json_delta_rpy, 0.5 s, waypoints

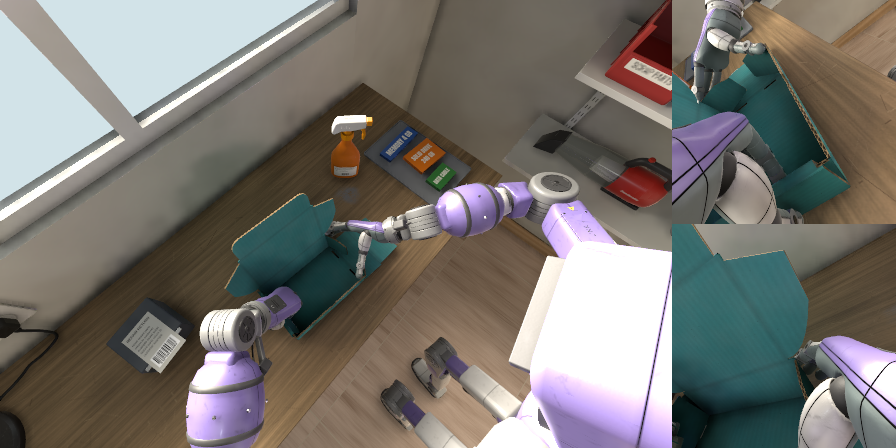R 525 33 858, -10 89 -45, 96 -3 -27, 96, tips 15 -29 113, 21 123 114, 4 123 115, -13 123 111. L 492 220 836, -1 14 -99, -10 98 14, 9, tips 14 -26 124, 17 -55 123, 7 -46 63, -10 -44 54. Base. Camera 359 191 1577, 30 -27 -92, -64 -77 1

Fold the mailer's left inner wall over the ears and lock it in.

{"right": {"position": {"x": 0.1, "y": 0.0, "z": -0.4}, "thumb": {"thumb_x": -0.1, "thumb_y": 0.0, "thumb_z": 0.0}, "index": {"index_x": 0.1, "index_y": 0.0, "index_z": 0.0}, "middle": {"middle_x": 0.1, "middle_y": 0.0, "middle_z": -0.1}, "ring": {"ring_x": 1.0, "ring_y": 0.0, "ring_z": 0.0}}, "left": {"position": {"x": 0.0, "y": 1.2, "z": 12.1}, "rotation": {"roll": -7.8, "pitch": -1.1, "yaw": -0.1}, "grip": 0.00, "thumb": {"thumb_x": 0.7, "thumb_y": -4.6, "thumb_z": -1.6}, "index": {"index_x": 0.1, "index_y": 1.0, "index_z": -0.4}, "middle": {"middle_x": 0.0, "middle_y": 0.1, "middle_z": -0.1}, "ring": {"ring_x": 0.0, "ring_y": 0.0, "ring_z": 0.4}}}
